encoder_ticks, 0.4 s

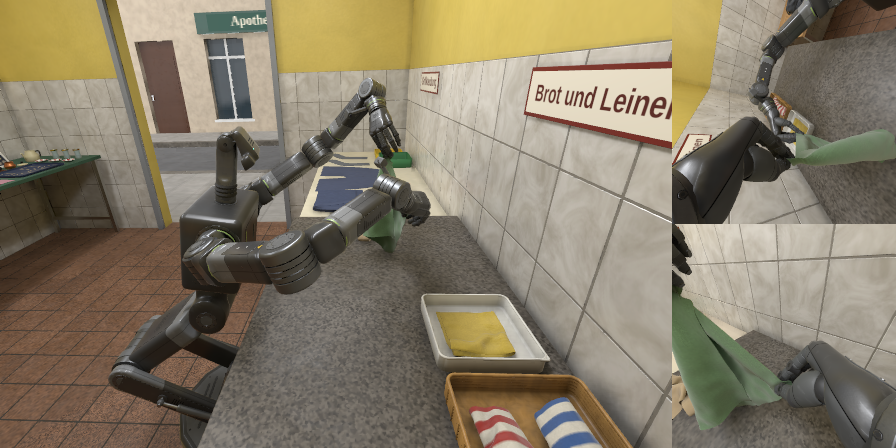R joints 125 41 -96 85 -63 45 -142, 606 -67 226, -8 64 -76, 96 26 12, 0, tips 15 41 124, 22 49 125, 6 49 125, -13 47 121, -28 49 109. L joints 129 17 -61 44 115 -99 -73, 572 85 374, 44 -16 -88, 34 94 0, 0, tips 12 -45 124, 22 -49 125, 6 -53 126, -13 -47 121, -28 -49 109. Torso joints 171. Base. Camera 381 -968 604, 1 91 -41, 100 -3 -3
3471,2516,953,3015,1334,2556,429,0,15,41,124,22,49,125,6,49,125,-13,47,121,-28,49,109,3516,2244,1352,2546,3355,920,1220,0,12,-45,124,22,-49,125,6,-53,126,-13,-47,121,-28,-49,109,171,0,0,2048

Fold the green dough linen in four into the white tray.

3554,2536,916,3060,1245,2587,495,0,20,77,105,18,29,115,5,39,120,-13,47,121,-28,49,109,3501,2254,1356,2563,3359,914,1220,0,19,-78,106,18,-29,116,5,-41,120,-13,-47,121,-28,-49,109,171,0,0,2048
